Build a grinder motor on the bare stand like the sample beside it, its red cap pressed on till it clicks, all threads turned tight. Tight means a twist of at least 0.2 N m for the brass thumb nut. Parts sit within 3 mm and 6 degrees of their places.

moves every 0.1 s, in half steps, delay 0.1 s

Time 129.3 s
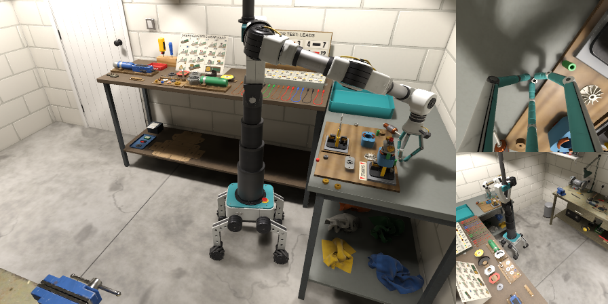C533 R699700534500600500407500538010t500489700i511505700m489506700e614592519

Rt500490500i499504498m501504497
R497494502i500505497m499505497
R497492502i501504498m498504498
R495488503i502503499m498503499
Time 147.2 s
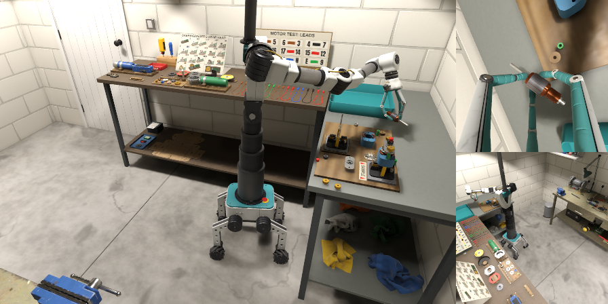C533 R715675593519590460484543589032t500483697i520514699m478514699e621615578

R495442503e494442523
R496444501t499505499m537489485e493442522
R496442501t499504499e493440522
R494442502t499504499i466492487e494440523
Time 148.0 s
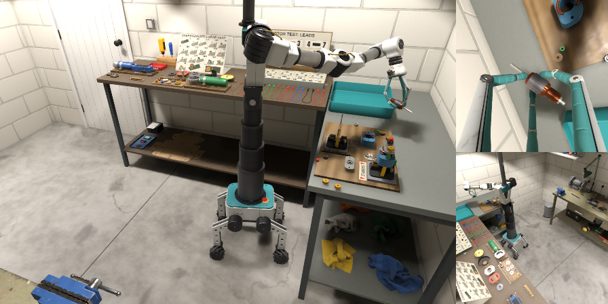C533 R715658593519590460484543589032t500483697i520514699m478514699e618598584

Rt499504499i465491486m537489485e499492513
Rt499504499
hold
hold
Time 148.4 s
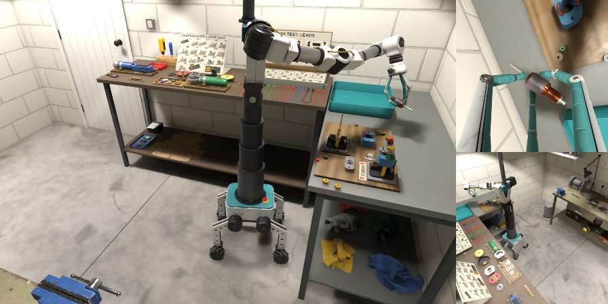C533 R715657593519590460484543589032t500483697i521514699m478514699e618598584

R481492503503512501500
R463492505507526500500
R438492512513546501500t499504499
R422492515516560502500t499504499
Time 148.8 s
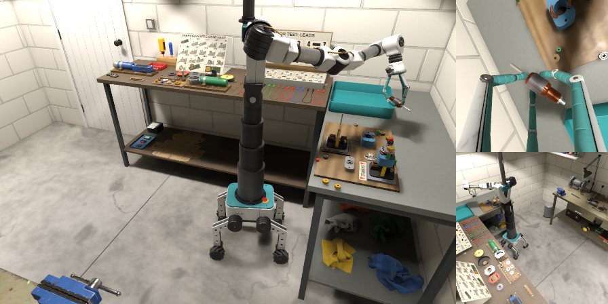C533 R711657594513591460495540591032t500483697i521514699m478514699e618599583

R413492516516572502500t499504499
R412492519514574503500t499504499e499516477
R424500516509564503500t499504499e515492442
R437508510505552504500t499504499e520480432
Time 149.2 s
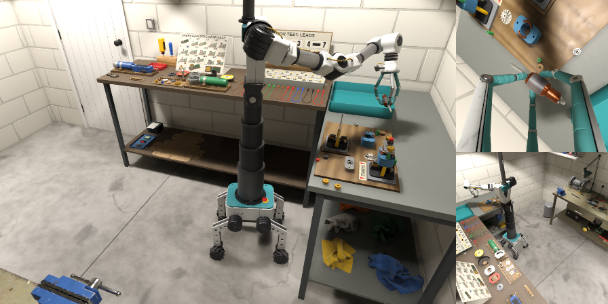C533 R696657597498594466532533589032t500483697i521514699m478514699e617604579

R447518506503544505500t499504499e519474438
R447526506503542505500t499504499e514484455
R437546513502552506500t499504499e503500467
R423572514500564507500t499504499e495524477
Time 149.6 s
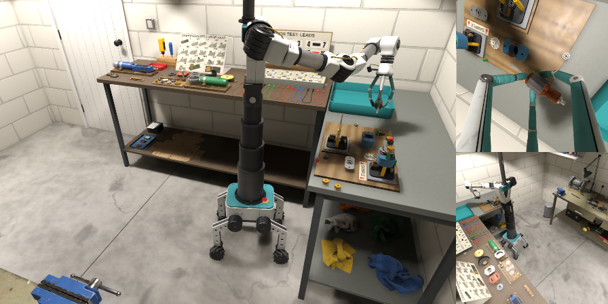C533 R686662598487594469554533578032t500483697i521514699m478514699e620602569

R413592516497572509500t499504499e487540487
R410598516493576512500t499504499e481550493
R411598517489576512500t499504499e480546499
R412594519486574512500t499504499e485536495
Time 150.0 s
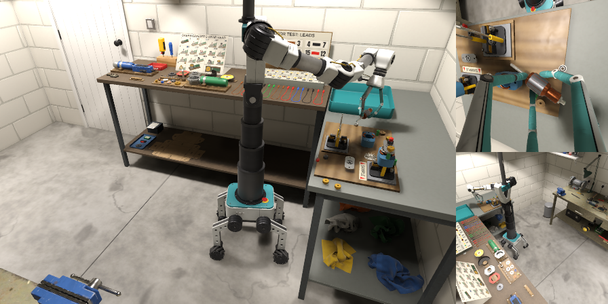C533 R672677601471592475576539552032t500483697i521514699m478514699e618608566

R424578516486562512500t499504499e491522494
R441556512487548509500t499504499e494510494
R464536507492528505500e499500498
R482522505497514502500e503494501
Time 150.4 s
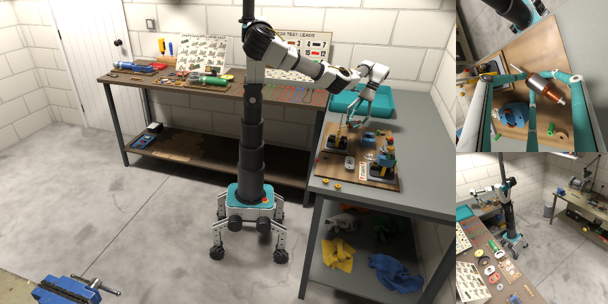C533 R659691603456588480586547518032t500483697i521514699m478514699e615613565

Re503492501
R498500501
hold
hold
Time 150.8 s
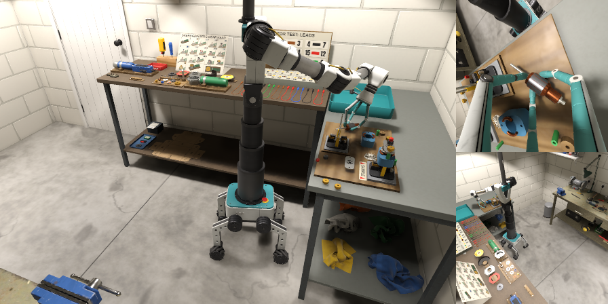C533 R658693603455587481586548516032t500483697i521514699m478514699e616613565

hold
R497496502
R497498502
R497502502e505490504
R499502503e505486504
R499500503e507484503
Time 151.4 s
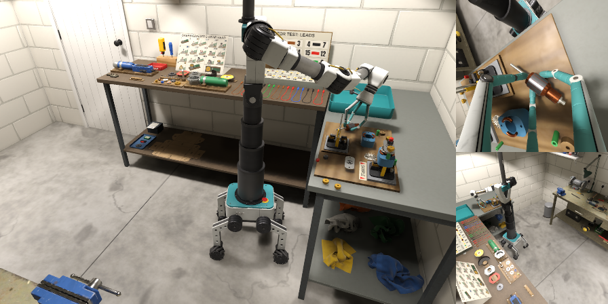C533 R658694603455587481586548516032t500483697i521514699m478514699e616612565

hold
hold
hold
R497498502t499503500i475491491m527490490
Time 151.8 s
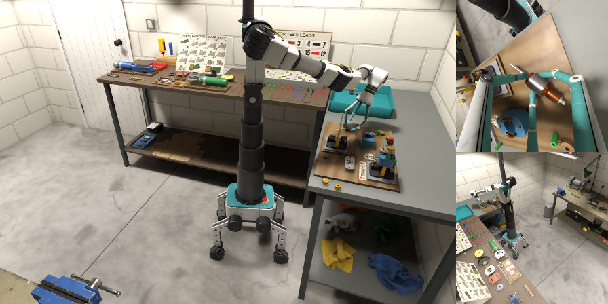C533 R658694603455587481586548516032t500483697i521514699m478514699e616611565

Rt500501500i491498498m510497498
Rt500499500i500501500m500501500
Ri501502500m499501500
Rt500498500i501501500m499501500
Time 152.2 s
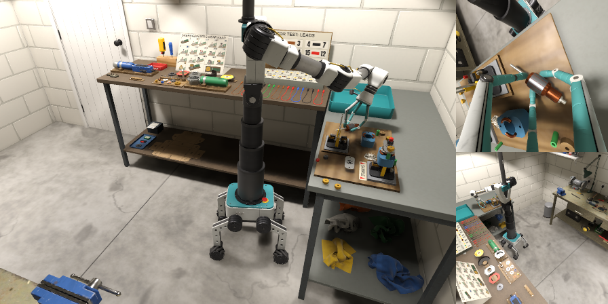C533 R658694604455587481586548516036t500482697i523514699m477516699e616611565

Rt500497500i501501500m499501500
Rt500491501i504503500m495502500
R498498501t500487502i507504500m493503500
Rt500489502i506503500m495501500
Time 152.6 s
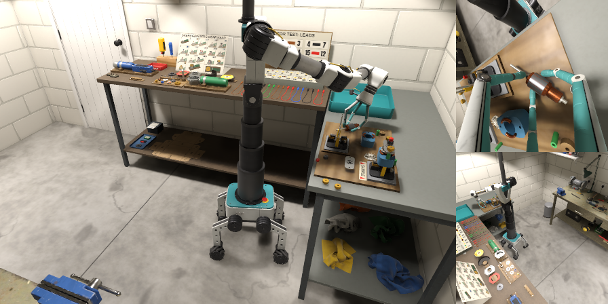C533 R658694603455587481587548516049t500472698i527517699m472518699e616611565

Rt500493501i503501500
R498494501i502500500
R498476501i502500500e507482493
R498452501499500498500e516464477
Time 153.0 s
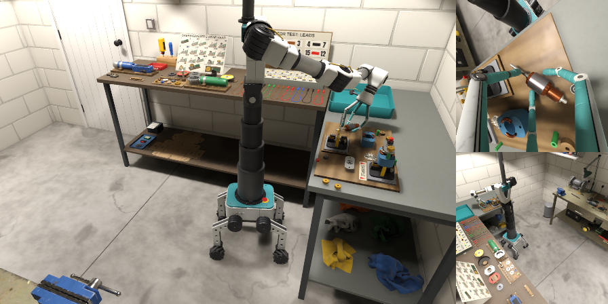C533 R658693603455587481586548516056t500466699i530517699m470518699e617611564

R497422502499502496500e521448455
R494408502500506488500e518450433
R492420498502518470500i499500500
R491448497503528453500
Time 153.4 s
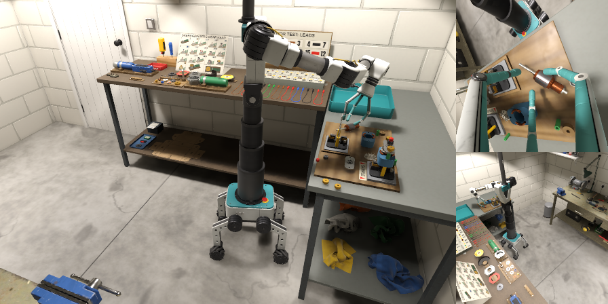C533 R658680603462591482590541513057t500466699i531517699m470518699e620603553

R487472494506540436500
R482486495513550425500
R479494497522558416500
R477498498531560413500
